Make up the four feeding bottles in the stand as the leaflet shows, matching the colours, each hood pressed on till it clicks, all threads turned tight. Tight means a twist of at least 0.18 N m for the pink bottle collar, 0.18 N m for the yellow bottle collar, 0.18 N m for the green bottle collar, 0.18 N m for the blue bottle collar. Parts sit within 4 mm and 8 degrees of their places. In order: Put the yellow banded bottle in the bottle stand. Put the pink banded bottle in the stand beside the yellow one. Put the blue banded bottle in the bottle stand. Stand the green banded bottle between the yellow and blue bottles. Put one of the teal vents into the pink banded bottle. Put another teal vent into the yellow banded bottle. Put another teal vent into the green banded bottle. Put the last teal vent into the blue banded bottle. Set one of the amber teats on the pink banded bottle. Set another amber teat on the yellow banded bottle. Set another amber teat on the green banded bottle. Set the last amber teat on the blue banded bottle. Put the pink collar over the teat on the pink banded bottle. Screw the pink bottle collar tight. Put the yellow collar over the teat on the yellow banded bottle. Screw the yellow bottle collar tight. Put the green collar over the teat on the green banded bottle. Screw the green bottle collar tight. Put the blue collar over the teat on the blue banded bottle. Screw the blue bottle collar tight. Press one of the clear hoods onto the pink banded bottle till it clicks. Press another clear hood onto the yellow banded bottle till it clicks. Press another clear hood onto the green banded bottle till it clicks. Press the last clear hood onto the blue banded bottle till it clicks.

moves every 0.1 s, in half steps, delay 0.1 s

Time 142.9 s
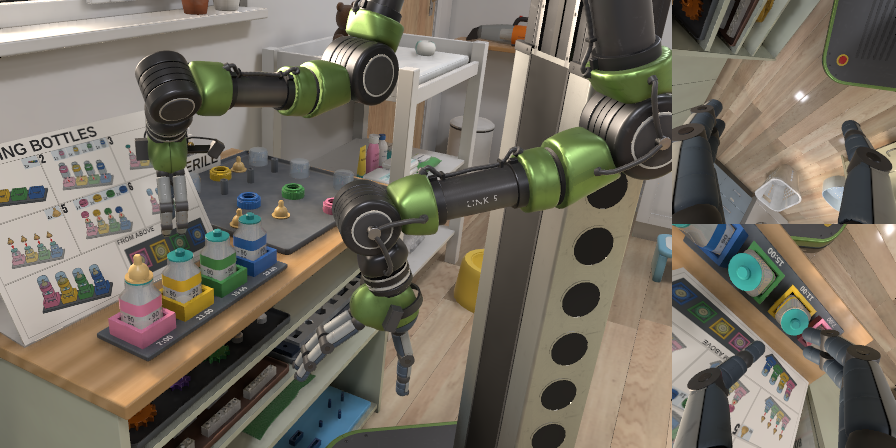C525 R441611490500600499531499405042t500470646i512529647m488529647e515557526 L511639427470595495594530516126t500575645i512426647m488426647e592554440

R545520623502516500500
R547520623502514500500
R547520625500514500500
R547520625500514500500
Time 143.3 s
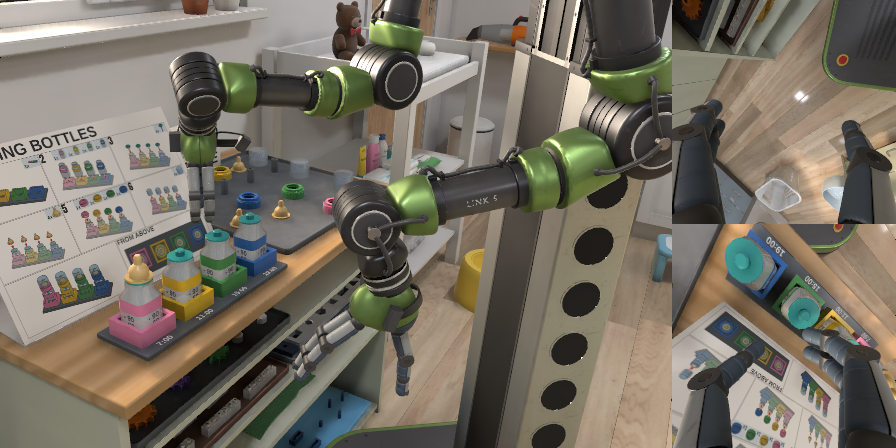C525 R448615511500600500522500402042t500470646i512529647m488529647e527561537 L511639427470595495594530516126t500575645i512426647m488426647e592554440

R547520623502516500500
R547518623502516500500
R547518621502516500500
R547518623502516500500
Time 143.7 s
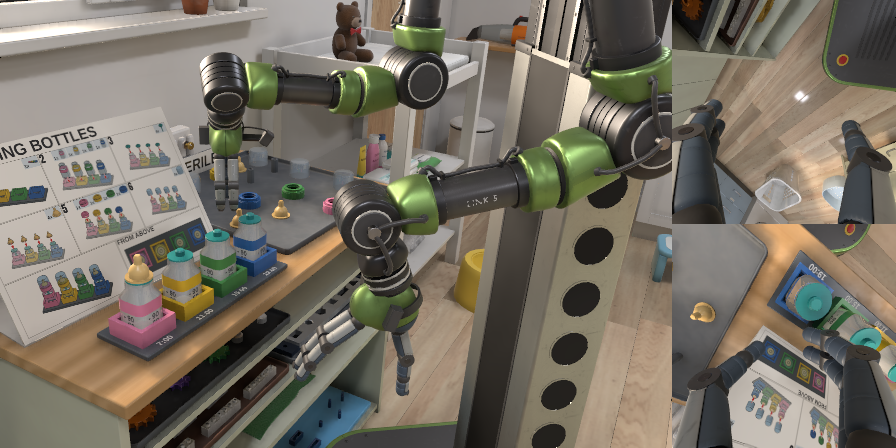C525 R456618533500600499513499401042t500470646i512529647m488529647e540562544 L511639427470595495594530516126t500575645i512426647m488426647e592554440

R547520623502514500500
R547520623502514502500
R549520620502514502500
R549518620502516502500
